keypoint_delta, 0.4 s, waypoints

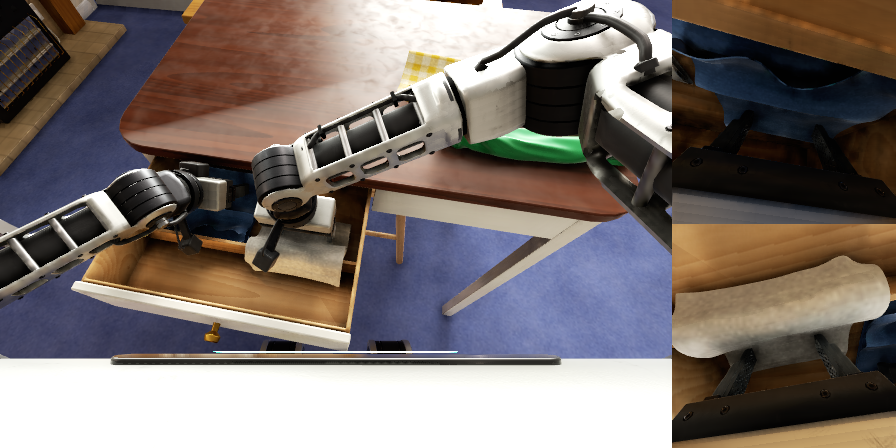R -56 491 246, 3 98 17, -98 0 17, 80. L -222 489 345, 12 76 63, -98 1 17, 80. Base. Head 0 62. Camera 1186, 0 88 47, 100 0 0

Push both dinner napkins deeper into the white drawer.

R501502501500500502500500502 L499502500494499501503499500 B500500500 E500499
